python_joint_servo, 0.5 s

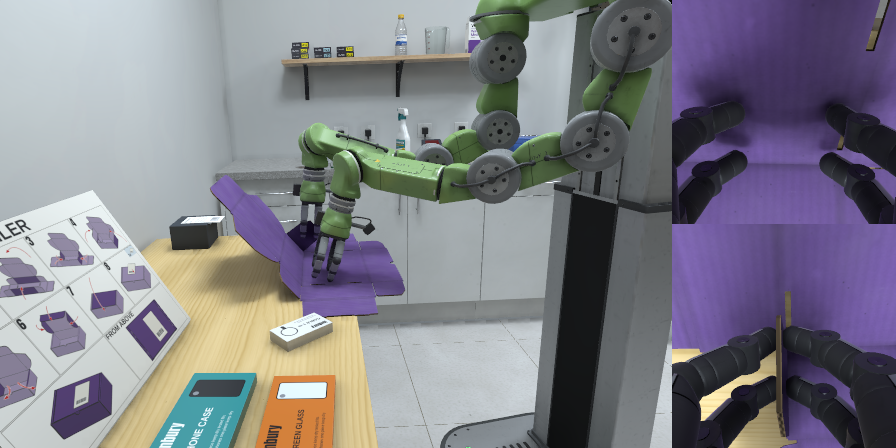R joints 16 -1 52 58 46 -128 -51, 540 -331 57, 12 -2 -99, 16 99 0, 0, tips 18 -9 146, 18 6 146, -18 7 146, -18 -8 146. L joints -40 12 42 44 22 -99 -29, 541 -136 24, 30 -5 -95, 16 99 0, 50, tips 18 33 147, 18 -32 146, -18 -33 147, -18 33 147. Torso joints 723. Base. Camera 707 860 404, -19 -95 -26, -98 21 -4
right.servo_j([0.288, -0.026, 0.914, 1.010, 0.806, -2.228, -0.898])
right.gripper.move(0.000)
right.move_thumb(0.018, -0.009, 0.146)
right.move_index(0.018, 0.006, 0.146)
right.move_middle(-0.018, 0.007, 0.146)
right.move_ring(-0.018, -0.008, 0.146)
left.servo_j([-0.692, 0.215, 0.732, 0.764, 0.381, -1.733, -0.511])
left.gripper.move(0.050)
left.move_thumb(0.018, 0.033, 0.147)
left.move_index(0.018, -0.032, 0.146)
left.move_middle(-0.018, -0.033, 0.147)
left.move_ring(-0.018, 0.033, 0.147)
torso.move(0.723)
base.move(0.000, 0.000, 0.000)

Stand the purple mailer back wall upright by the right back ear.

right.servo_j([0.256, -0.336, 0.843, 1.414, 0.529, -1.808, -0.999])
right.move_thumb(0.018, 0.002, 0.141)
right.move_index(0.018, -0.009, 0.138)
right.move_middle(-0.018, -0.009, 0.138)
right.move_ring(-0.018, 0.008, 0.138)
left.servo_j([-0.692, 0.217, 0.712, 0.759, 0.365, -1.704, -0.521])
left.gripper.move(0.051)
left.move_index(0.018, -0.034, 0.148)
